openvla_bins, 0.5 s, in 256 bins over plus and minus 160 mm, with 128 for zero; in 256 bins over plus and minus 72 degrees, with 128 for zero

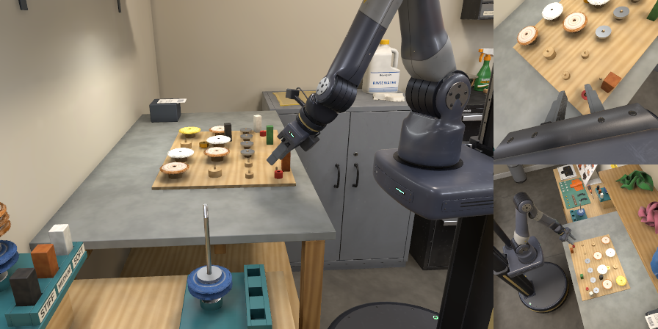R 75 -19 978, -52 60 60, 55 -30 78, 37. Base. Camera 1302, -2 -93 -36

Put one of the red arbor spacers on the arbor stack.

131 131 139 128 128 128 85 128 128 128
